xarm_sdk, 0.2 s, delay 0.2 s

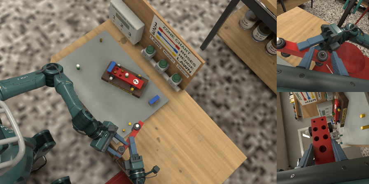R 516 -143 172, 28 96 0, -1 0 -100, 44. L 459 -159 212, 45 -68 -58, -83 -56 1, 45. Base. Camera 299 -289 1420, 26 24 -94, 88 -46 12
right.set_servo_cartesian([515.9, -142.7, 172.4, -90.1, 0.6, -16.3])
right.set_gripper_position(338)
left.set_servo_cartesian([459.5, -159.2, 211.6, 178.8, -54.6, -54.7])
left.set_gripper_position(346)
base.move(0.0, 0.0, 0.0)

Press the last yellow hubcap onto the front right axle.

right.set_servo_cartesian([515.8, -142.6, 172.6, -90.1, 0.6, -16.3])
right.set_gripper_position(263)
left.set_servo_cartesian([449.5, -133.3, 214.7, 178.8, -54.6, -54.7])
base.move(0.0, -0.3, 0.0)
